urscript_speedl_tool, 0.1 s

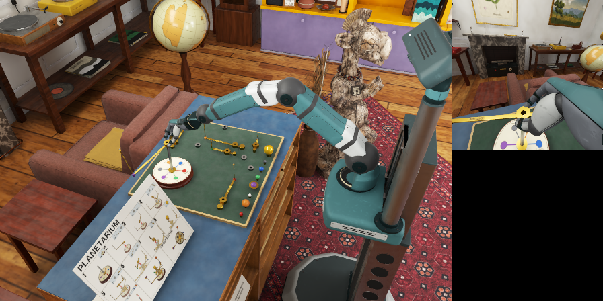R -287 1033 1245, -51 80 -30, -50 0 87, 13, tips 16 27 124, 15 65 126, 7 45 63. Base. Camera 1241, -3 66 75, 100 4 0

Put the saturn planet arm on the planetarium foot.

speedl(in_tool([-0.033, -0.002, 0.043, 0.00, 0.00, 0.00]), a=5)
rq_move(255)
set_thumb([0.000, 0.000, 0.000])
set_index([0.000, 0.000, 0.000])
set_middle([0.000, 0.000, 0.000])
set_base([0.000, 0.000, 0.00])
